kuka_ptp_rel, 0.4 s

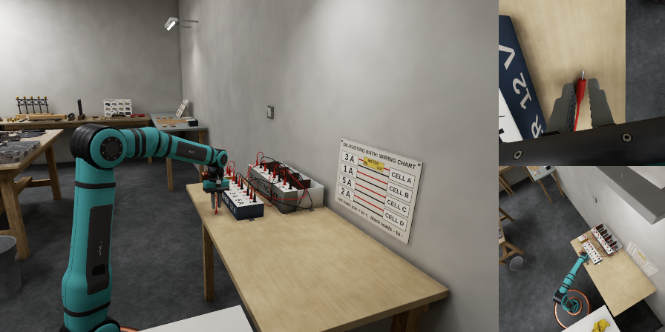R joints -26 6 105 -1 71 -58, 632 270 50, -3 -2 -100, -99 11 2, 17. Camera 76 -890 619, 51 81 -28, 85 -53 1

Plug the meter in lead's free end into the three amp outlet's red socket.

PTP_REL {A1 -6.73, A2 5.15, A3 -6.73, A4 -12.89, A5 12.86, A6 9.26}
GRIP(21.0)
